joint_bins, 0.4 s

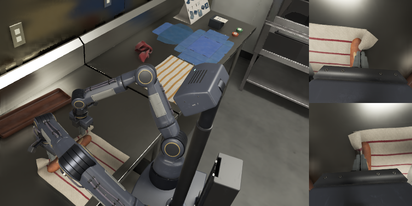R joints -1 36 13 87 -31 66 -47, 513 -165 76, -1 0 -100, -96 27 0, 2. L joints -19 53 9 65 -27 73 -71, 563 18 75, 0 0 -100, 96 -27 0, 2. Torso joints 522. Base. Camera 5 654 1160, 15 -73 -67, -94 -31 12

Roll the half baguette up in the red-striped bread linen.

124 115 128 162 126 110 143 4 129 108 127 173 126 105 139 1 128 128 128 128
